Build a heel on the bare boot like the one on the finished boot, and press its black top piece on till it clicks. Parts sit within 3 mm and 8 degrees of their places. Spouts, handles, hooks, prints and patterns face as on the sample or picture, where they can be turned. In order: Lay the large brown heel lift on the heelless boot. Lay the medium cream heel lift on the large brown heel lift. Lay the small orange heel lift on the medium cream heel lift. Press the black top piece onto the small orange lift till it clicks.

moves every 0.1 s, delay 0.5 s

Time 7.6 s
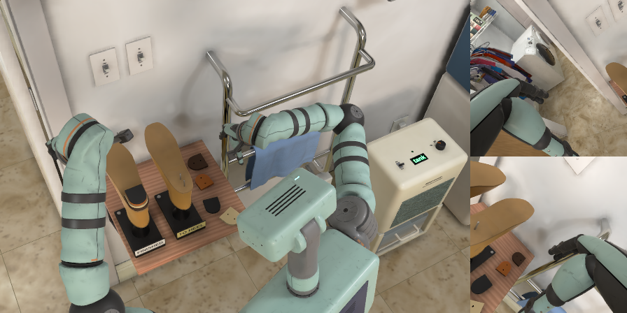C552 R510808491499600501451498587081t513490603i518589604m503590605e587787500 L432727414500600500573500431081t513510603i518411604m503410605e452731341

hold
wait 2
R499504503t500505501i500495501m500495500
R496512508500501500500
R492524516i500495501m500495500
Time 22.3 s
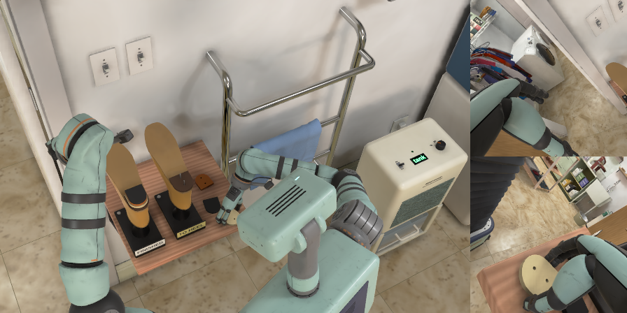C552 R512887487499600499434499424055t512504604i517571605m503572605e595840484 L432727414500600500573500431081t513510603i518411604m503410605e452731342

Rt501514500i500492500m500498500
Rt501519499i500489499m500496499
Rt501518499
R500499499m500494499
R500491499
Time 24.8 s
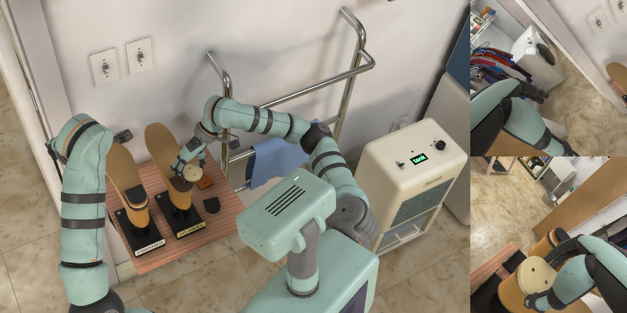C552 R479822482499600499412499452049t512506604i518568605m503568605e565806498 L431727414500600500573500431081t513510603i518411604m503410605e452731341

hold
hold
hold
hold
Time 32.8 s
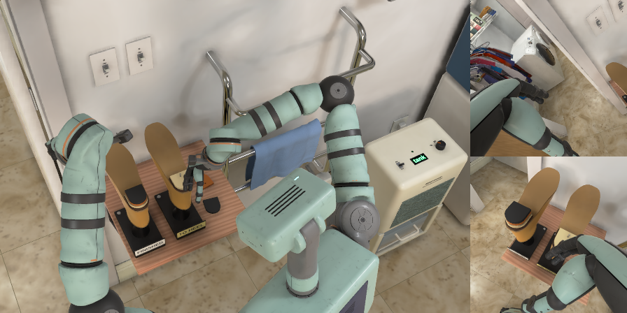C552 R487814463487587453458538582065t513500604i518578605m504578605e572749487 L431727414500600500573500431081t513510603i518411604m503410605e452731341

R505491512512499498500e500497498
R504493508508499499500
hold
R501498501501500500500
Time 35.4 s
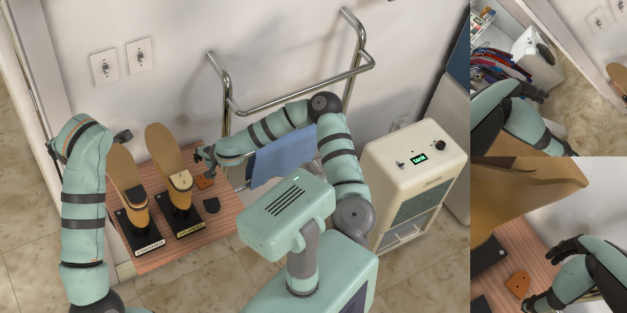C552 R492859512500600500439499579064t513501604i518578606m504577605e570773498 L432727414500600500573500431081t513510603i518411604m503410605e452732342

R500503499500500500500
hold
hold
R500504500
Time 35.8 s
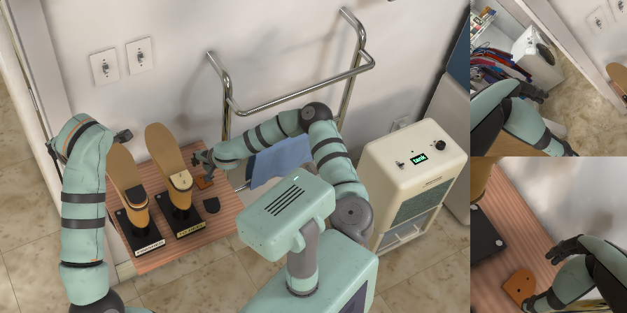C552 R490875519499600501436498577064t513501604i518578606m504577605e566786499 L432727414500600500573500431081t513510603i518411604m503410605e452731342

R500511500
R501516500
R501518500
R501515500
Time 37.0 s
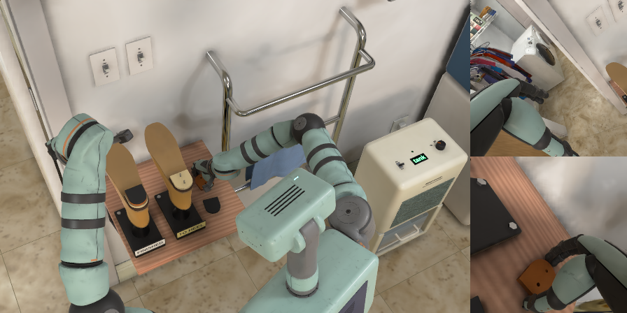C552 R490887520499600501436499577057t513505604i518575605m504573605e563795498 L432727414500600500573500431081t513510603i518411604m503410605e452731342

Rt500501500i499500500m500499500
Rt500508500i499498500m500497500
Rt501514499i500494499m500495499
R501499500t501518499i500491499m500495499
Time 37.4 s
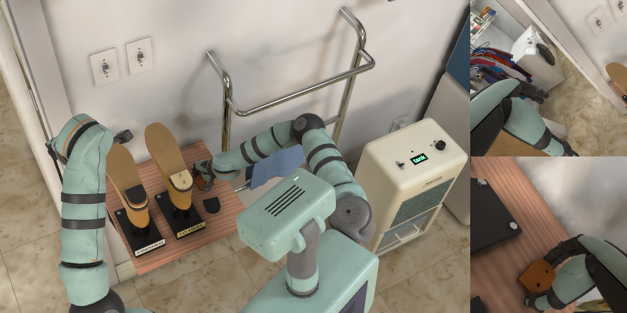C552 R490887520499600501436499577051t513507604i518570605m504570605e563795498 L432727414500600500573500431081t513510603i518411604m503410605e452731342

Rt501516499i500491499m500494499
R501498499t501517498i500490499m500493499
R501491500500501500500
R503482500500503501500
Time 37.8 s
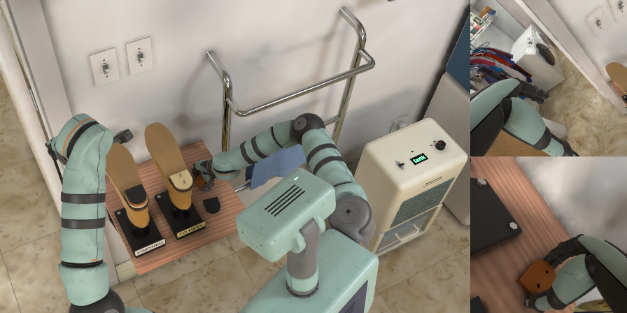C552 R490887520499600501436499577049t513508604i518569605m503570605e563795498 L432727414500600500573500431081t513510603i518411604m503410605e452731342

R508472500500509501500i499490499e505480501
R513467501500514501500e507476501
R514468501500517501500
R514473500499518500500
R513476500499518500500
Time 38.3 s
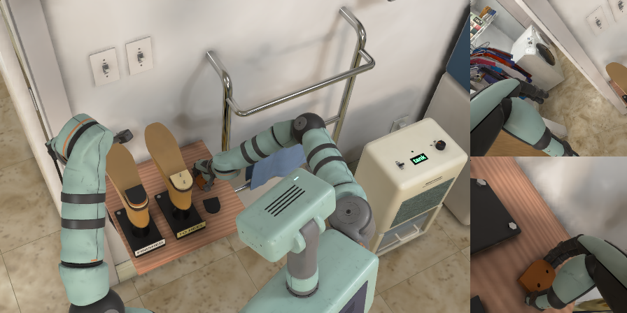C552 R490884520499600501437499578048t513509605i518569605m503569605e564793499 L431727414500600500573500431081t513510603i518411604m503410605e452732342

R511478499500518500500
R510480498500519500500
R509481498500519500500
R507481497500518500500
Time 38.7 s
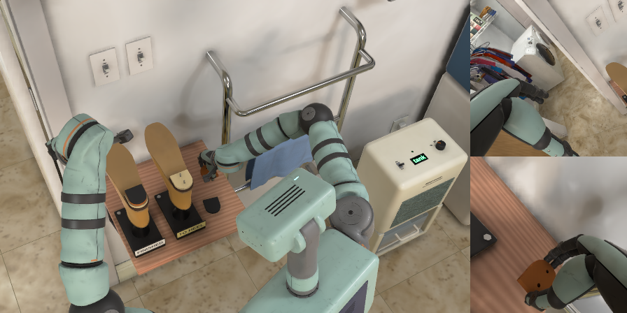C552 R495872521497600501455498589048t513509605i518569605m503569605e568783499 L432727413500600500573500431081t513510603i518411604m503410605e452731341

R505482496500518500500
R503482495500518500500
R502483494500518500500
R501484493500518500500
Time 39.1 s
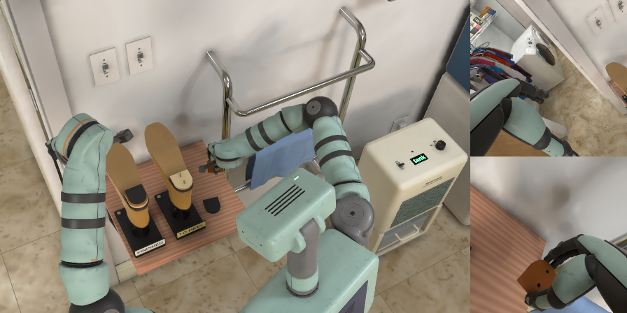C552 R500863520497600501482498598048t513509605i518569605m503569605e568777498 L432727414500600500573500431081t513510603i518411604m503410605e452731342

R499483493500518500500
R498484492500518499500
R498484492500518499500
R497484492500518500500
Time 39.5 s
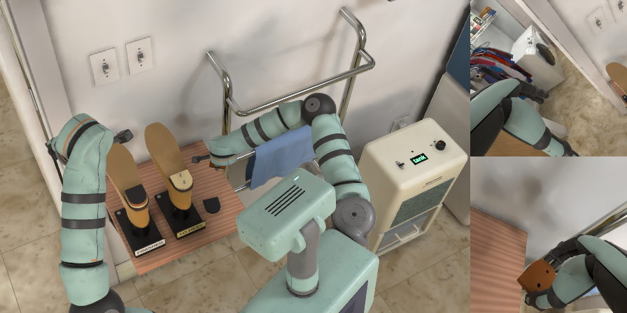C552 R501856519497600502507498600048t513509605i518569605m503569605e565774497 L432727414500600500573500431081t513510603i518411604m503410605e452731342

R496484491500519500500t500516498
R496485491500519500500
R495485491500518500500
R495486490500518499500
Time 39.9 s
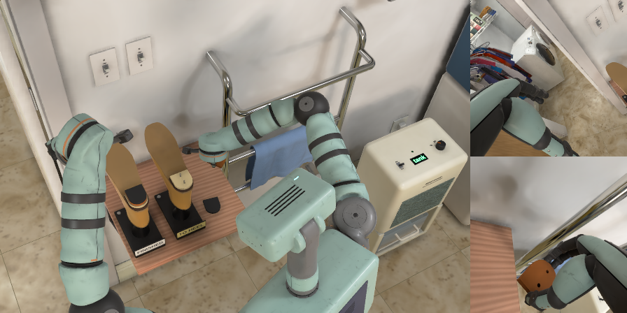C552 R501849516498600502537498593048t513509605i518569605m503569605e558770494 L432727414500600500573500431081t513510603i518411604m503410605e452731342

R495486490500518499500
R494485490500518500500
R495486491500518500500
R495486491500518500500
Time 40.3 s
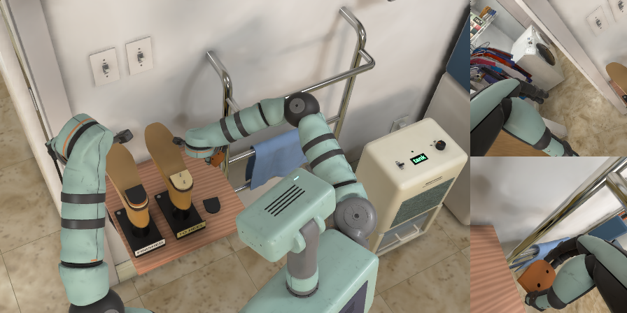C552 R498843512498600503562499578048t513509605i518569605m503569605e551767490 L432727414500600500573500431081t513510603i518411604m503410605e452731342

R495486490499518500500
R495487490499518500500
R495487490500518500500
R495487490500518500500
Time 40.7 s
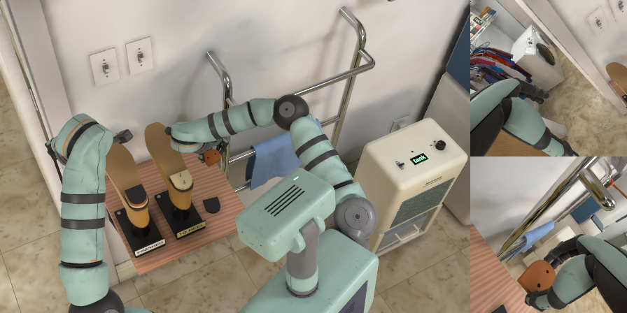C552 R495837508500600503582498558048t513509605i518569605m503569605e544766486 L431727414500600500573500431081t513510603i518411604m503410605e452731341

R495488490500518500500
R495488490500518500500
R496488490500518500500
R496489489499518500500
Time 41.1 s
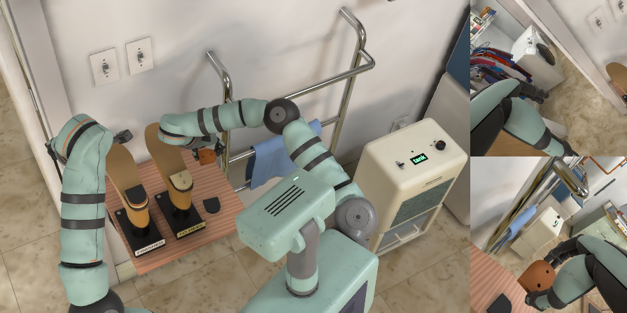C552 R493831504501600502594499533048t513509605i518569605m503569605e538765482 L431727414500600500573500431081t513510603i518411604m503410605e452731341

R495491489499518500500
R495492489500518500500
R495492489500518500500
R495493489500518500500
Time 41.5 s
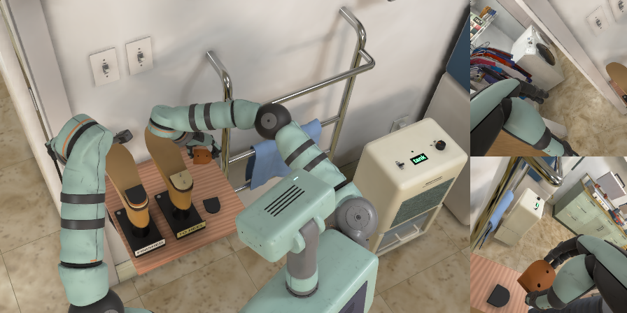C552 R490826500502600502600498505048t513509605i518569605m503569605e533765478 L431727414500600500573500431081t513510603i518411604m503410605e452731341

R495494489500518500500
R496495488500518500500
R496496488499518501500
R495497488499518501500
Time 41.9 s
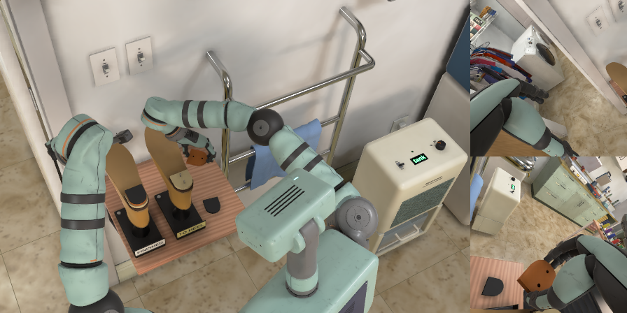C552 R486823495502600501597498477048t513509605i518569605m503569605e529767474 L431727414500600500573500431081t513510603i518411604m503410605e452731341

R495499487500518500500
R496501487500518500500
R496501487500518501500
R496503488500517501500
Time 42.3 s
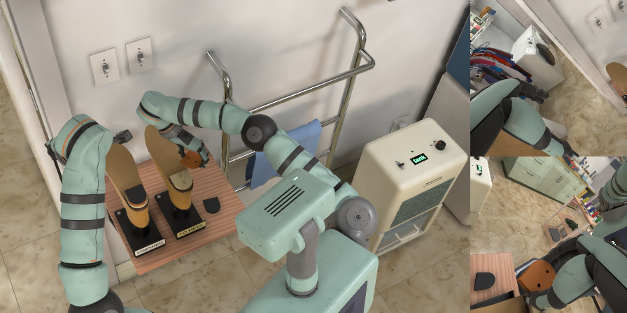C552 R483821491502600500587498451048t513509605i518569605m503569605e527769473 L431727413500600500573500431081t513510603i518411604m503410605e452731341

R497505490499514500500
R500503494499508500500
Rt499516498m501493499
hold
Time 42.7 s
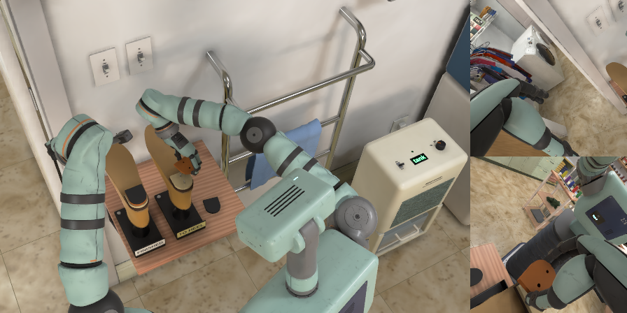C552 R479821486502600499571498429048t513509605i518569605m503569605e528773475 L431727413500600500573500431081t513510603i518411604m503410605e452731341

hold
hold
hold
R504500498
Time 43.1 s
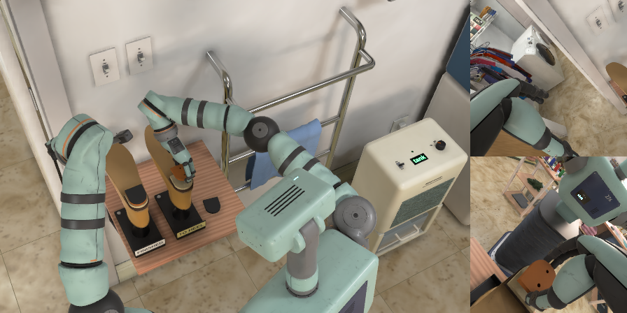C552 R477822483501600498558498418048t513509605i518569605m503569605e529776478 L431727414500600500573500431081t513510603i518411604m503410605e452731341

hold
R503499499
Rt502516498
hold
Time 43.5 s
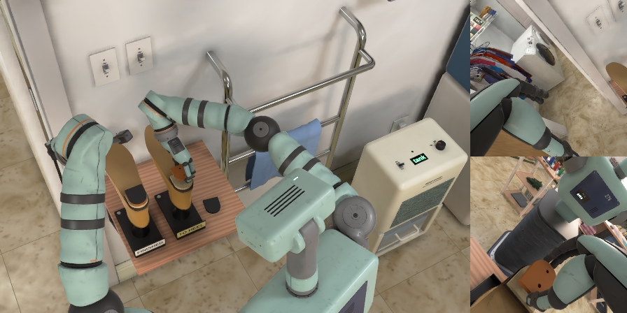C552 R477822483501600498558498418048t511509604i518569605m504570605e529776478 L431727413500600500573500431081t513510603i518411604m503410605e452731341

hold
R502503497501502500500
R502506496501503500500
R502504497500502501500
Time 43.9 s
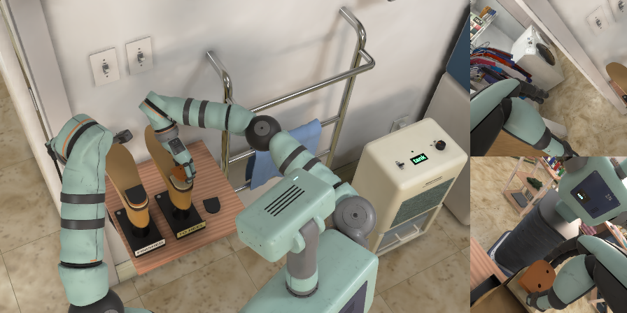C552 R478823483501600498558498418048t511509604i518569605m504570605e530776478 L431727414500600500573500431081t513510603i518411604m503410605e452731341

hold
hold
R502499499
R501499499500501501500
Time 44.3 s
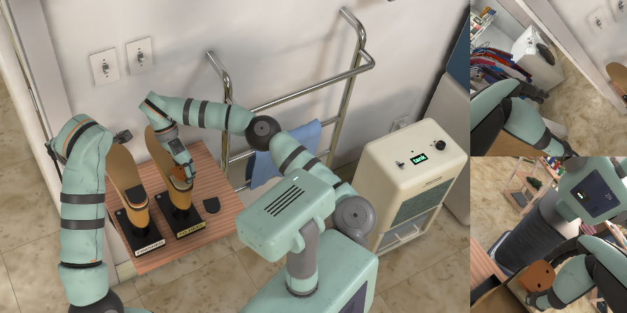C552 R478824482501600499556499417048t512509604i518569605m504569605e531777479 L431727413500600500573500431081t513510603i518411604m503410605e452731341

R501500499
R502502499500501501500
R502503499
R502503499
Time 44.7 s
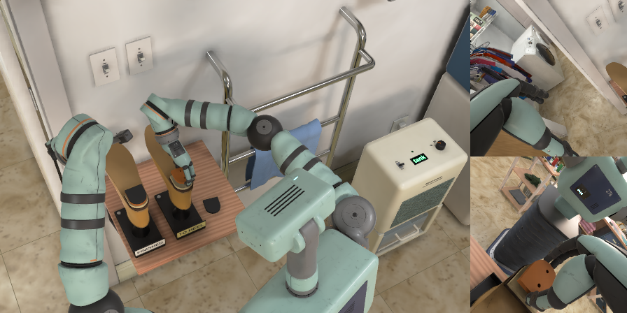C552 R478825482500600499555499417048t512509604i518569605m504569605e531777480 L431727414500600500573500431081t513510603i518411604m503410605e452731341

R502503499
R502503499
R503503499
R503504499
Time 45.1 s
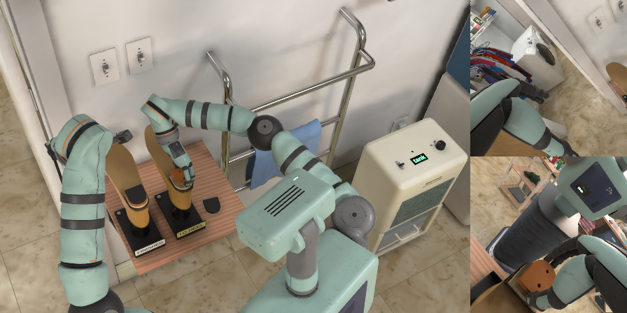C552 R477826482499600499554499416048t512509604i518569605m504569605e532778481 L431727414500600500573500431081t513510603i518411604m503410605e452731341

R502503499
R502501499t502516498m500493499
R502500499
hold
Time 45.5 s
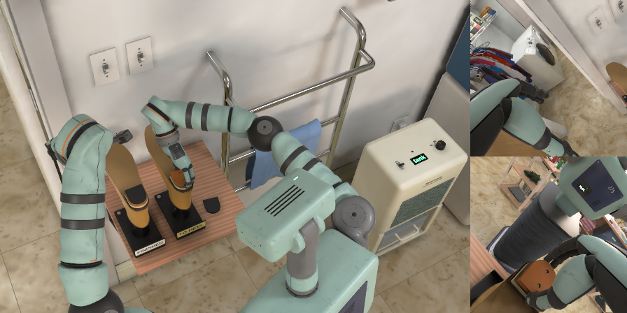C552 R477828482499600499554499416048t512509604i518569605m504569605e532779481 L431727414500600500573500431081t513510603i518411604m503410605e452731341

hold
Rt501508500i500495500m500497500
Rt499500500i500500501m500500501
Rt500499500i500501500m500501500
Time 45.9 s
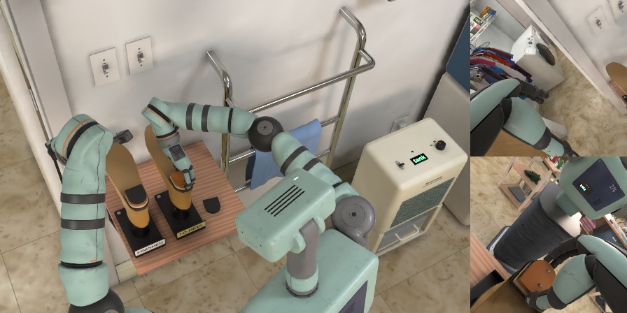C552 R477829482499600499554499416048t513508604i518568605m504569605e532780481 L431727413500600500573500431081t513510603i518411604m503410605e452731341

Rt500499500i500501500m500502500
Rt500498500i500502500
Rt500498500i500503500m500503500
Rt500498500
hold
R503495499t500496500i500505500m500504500
R505488501500501499500m500504500
R513491506500502499500
R525504514500504500500e522499519
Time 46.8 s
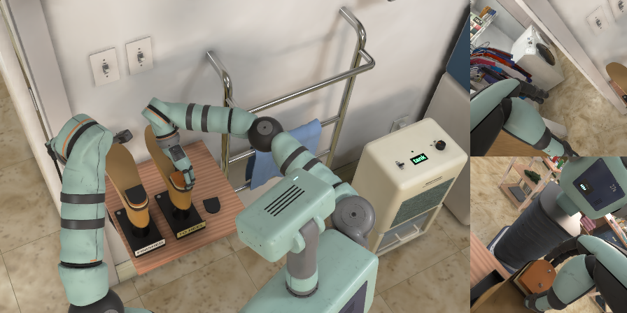C552 R477829482499600499554499416055t512505605i518572606m503573606e532780481 L431727414500600500573500431081t513510603i518411604m503410605e452731341

R531518518499506500500
R531530516499507500500
R527537508500506500500
R522540497500506500500
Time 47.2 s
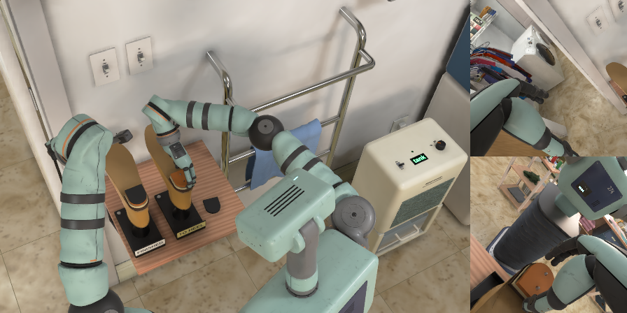C552 R480826483500600499553499415063t512501605i518577606m503577606e534778483 L431727413500600501573500431081t513510603i518411604m503410605e452731341

R520542491500506500500
R520543490500505500500
R515542498500505500500
R507540512500506499500
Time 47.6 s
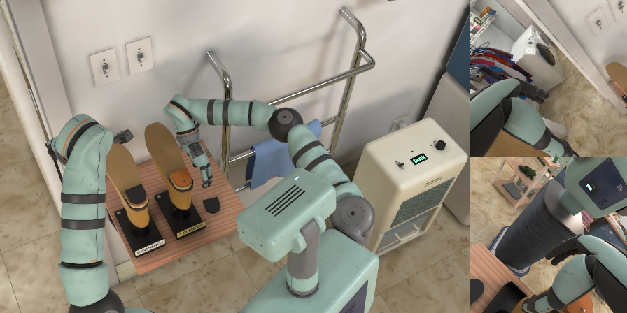C552 R492839489500600498545499411064t512501605i518577606m503577605e548784493 L432727414500600500573500431081t513510603i518411604m503410605e452731341

R501537520500506499500
R496532521501504500500
R496524517501503500500
R498515509
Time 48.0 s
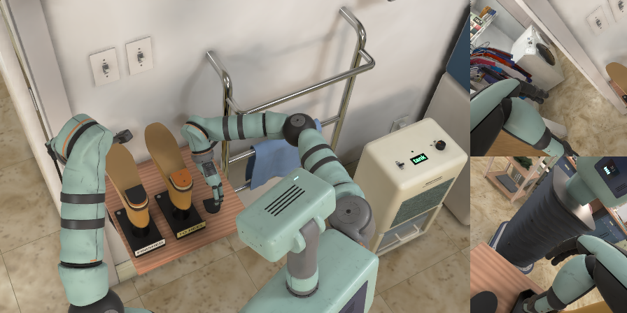C552 R499856486500600499538499407064t512501605i518577606m503577605e556793496 L432727414500600500573500431081t513510603i518411604m503410605e452731341

R499508502
R500502500
hold
hold
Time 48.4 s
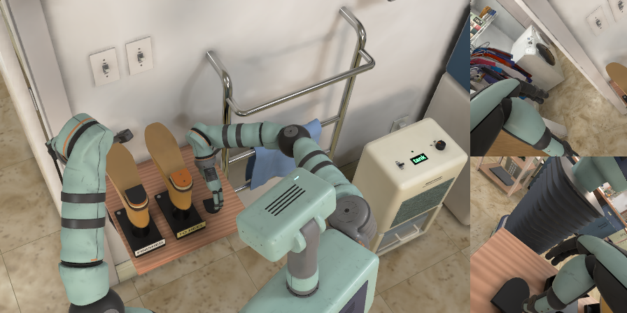C552 R499872494501600498531498405064t512501605i518577606m503577605e554803494 L431727414500600500573500431081t513510603i518411604m503410605e452731341

hold
hold
R500498499
R499497499
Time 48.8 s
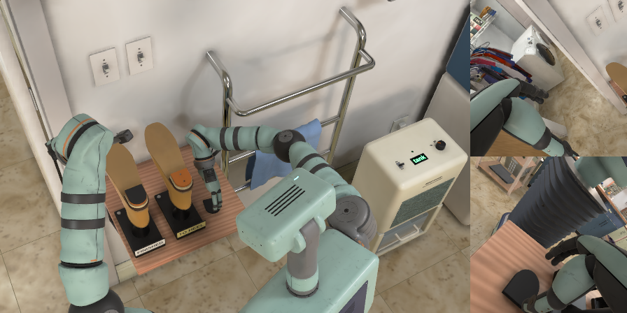C552 R499876496501600499530498405064t512501605i518577606m503577605e551806493 L432727414500600500573500431081t513510603i518411604m503410605e452731341

hold
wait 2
R502506499
R502514500
R501517499500500501500
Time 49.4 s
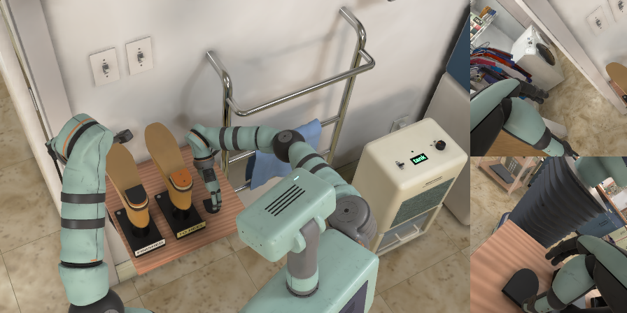C552 R498876496501600499530499405064t512501605i518577606m503577605e550806492 L432727414500600500573500431081t513510603i518411604m503410605e452731341

R501518499
R502515499
R502511499t500502500i500499500m500497500
R501506499t500505500i500496500m500495500
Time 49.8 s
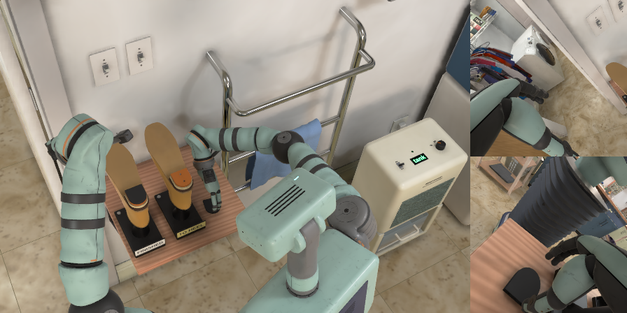C552 R498878496501600499530499405064t512501605i518577606m503577605e550807492 L432727414500600500573500431081t513510603i518411604m503410605e452731341

R501503499
Rt500505500i500496500m500495500
Rt500505500i500496500m500495500
Rt500505500i500496500m500495500
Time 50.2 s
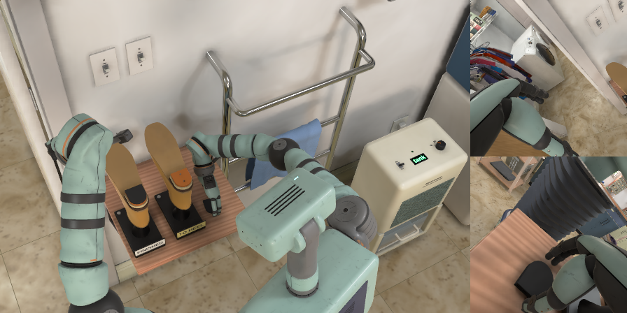C552 R498886497500600499530499405063t512501605i518577606m503577606e548813489 L431727414500600500573500431081t513510603i518411604m503410605e452731341

Rt500505500i500496500m500495500
Rt500506500i500496500m500495500
Ri500496500m500495500
Rt500506500i500496500m500495500
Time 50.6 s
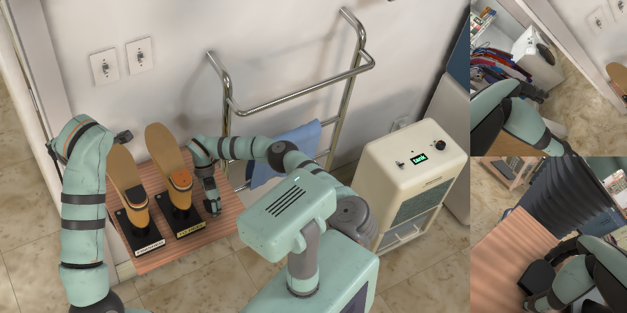C552 R498887496500600499530499405057t513504604i518572606m503573605e547813489 L432727413500600501573500431081t513510603i518411604m503410605e452731341

Rt500501500i500496500m501500500
Ri500496500
Rt500504500i500499500m500499500
Rt501511500i499495500m500496500
Rt501516499i499491499m500494499
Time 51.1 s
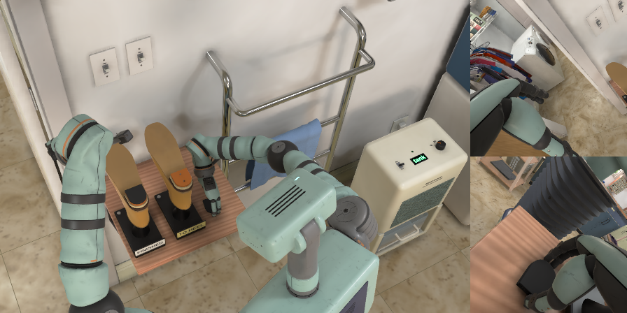C552 R498887496500600499530499405051t513506604i518569606m503569605e547813489 L432727413500600500573500431081t513510603i518411604m503410605e452731341

Rt501517499i500490499m500494499
Rt501517499i500490499m500493499
Rt501517498
Rt501517498
hold
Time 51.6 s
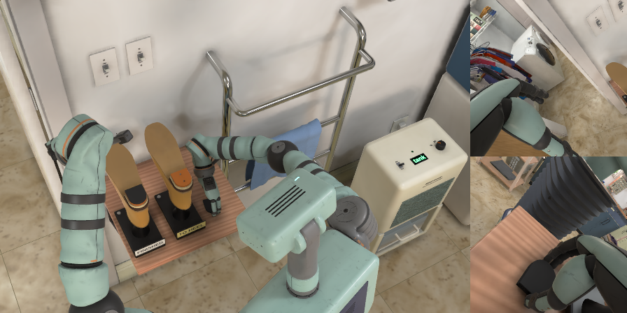C552 R498887496500600499530499405049t513507604i518569606m504569605e547813489 L432727413500600500573500431081t513510603i518411604m503410605e452731341

R502499499
R502492498
R503482497
R505468493
R508458488500499501500
R509452484499497501500
R507450483499497500500
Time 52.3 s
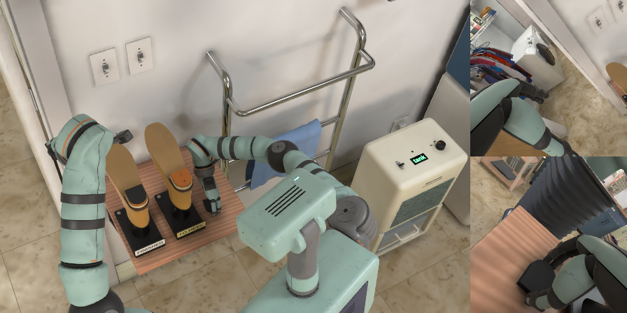C552 R498887497500600499530499405047t513508604i518567605m504567605e547813489 L431727414500600500573500431081t513510603i518411604m503410605e452731341

R501448487499497499500
R494447492499497499500
R490448496499496500500
R489448498500496500500
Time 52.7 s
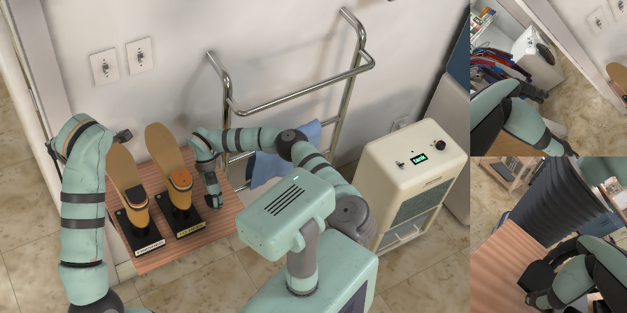C552 R500875494499600499530500405046t513509604i518568605m504568605e554805494 L432727414500600500573500431081t513510603i518411604m503410605e452731341

R489448498500497499500
R488450496500497499500
R481457491500496500500
R472466486500496500500
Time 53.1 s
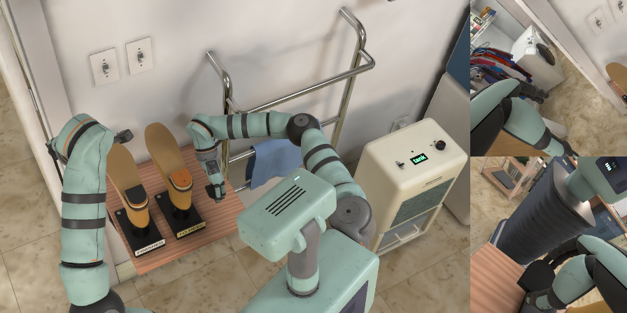C552 R499850489499600499536499407046t513509604i518568605m503568605e557789497 L432727414500600500573500431081t513510603i518411604m503410605e452731341

R467483483500496500500
R468498483500497500500
R479505489501498500500
R491507495
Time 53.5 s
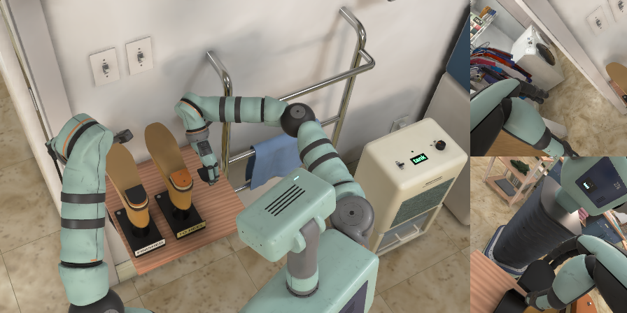C552 R493828488500600499541499409046t513509604i518568605m503568605e549777492 L432727414500600500573500431081t513510603i518411604m503410605e452731341

R499505498
hold
hold
hold
